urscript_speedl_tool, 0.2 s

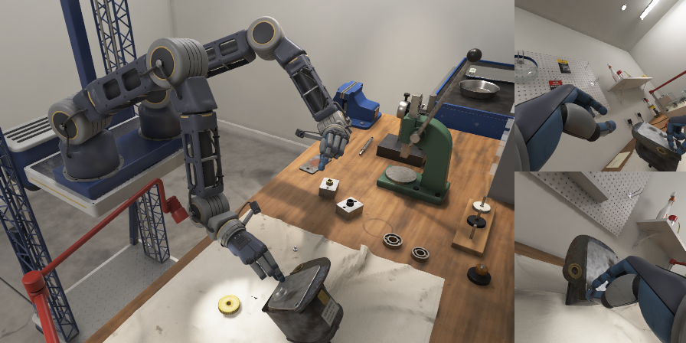R 36 620 580, 62 70 -35, 24 -60 -77, 1, tips 13 30 105, 13 50 106, 6 37 62, -8 34 55. L 143 471 774, -34 41 -84, -15 86 48, 6, tips 13 -26 104, 13 -53 105, 5 -36 62, -8 -34 55. Camera 704, -1 54 84, 100 1 0

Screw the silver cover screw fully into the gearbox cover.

speedl(in_tool([0.000, 0.000, 0.000, 0.00, 0.00, 0.00]), a=5) # right
rq_move(255) # right
set_thumb([0.000, 0.037, -0.015]) # right
set_index([0.005, -0.040, -0.015]) # right
set_middle([0.000, 0.000, -0.016]) # right
set_ring([0.000, 0.000, -0.011]) # right
speedl(in_tool([0.000, 0.000, 0.000, 0.00, 0.00, 0.00]), a=5) # left
rq_move(234) # left
set_thumb([0.000, 0.000, 0.000]) # left
set_index([0.000, 0.000, 0.000]) # left
set_middle([0.000, 0.000, 0.000]) # left
set_ring([0.000, 0.000, 0.000]) # left
